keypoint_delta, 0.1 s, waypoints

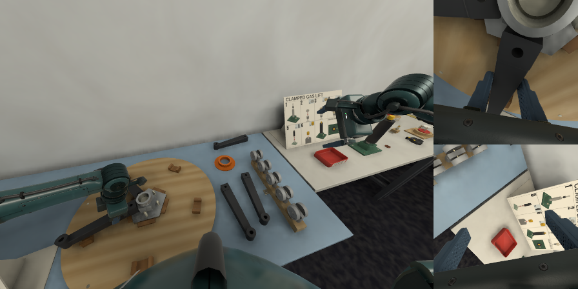R 366 271 411, -2 78 62, -3 -62 78, 110. L -361 518 232, -39 92 -8, 58 17 -80, 36. Base. Camera 579, 0 64 77, 100 0 0

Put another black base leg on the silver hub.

R500499501500501497500503498 L500502500495499507505502493 B500500500
